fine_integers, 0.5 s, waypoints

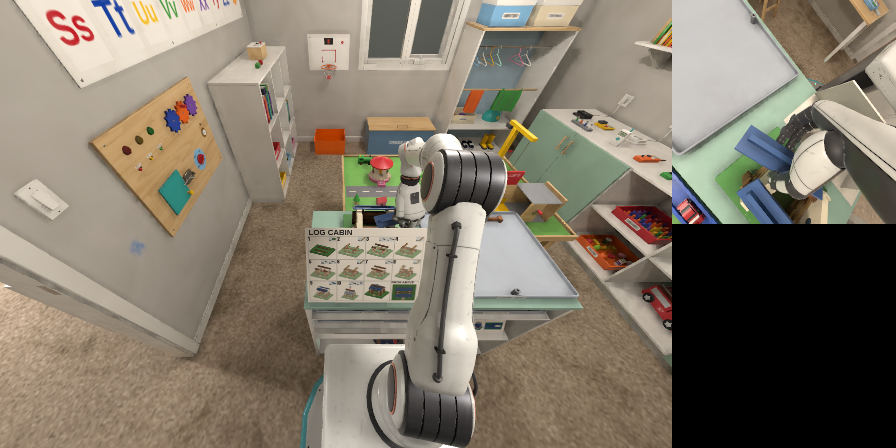R 675 -121 166, 42 12 -90, -86 -27 -44, 51, tips 21 30 177, 34 102 178, 9 102 178, -14 61 80, -31 60 72. Base. Head 0 48. Camera 21 156 842, 67 0 -74, 0 -100 0
67530,-12096,16570,-22242,16328,-3904,5099,2057,2968,17677,3380,10183,17792,851,10212,17751,-1423,6120,7965,-3138,5958,7183,0,0,0,8,8366

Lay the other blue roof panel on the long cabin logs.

66232,-3814,17415,-18845,18739,-5826,3651,2146,4490,17435,3239,9466,17606,821,9463,17553,-1440,6150,7950,-3085,5958,7171,3,-2,0,-13,8361
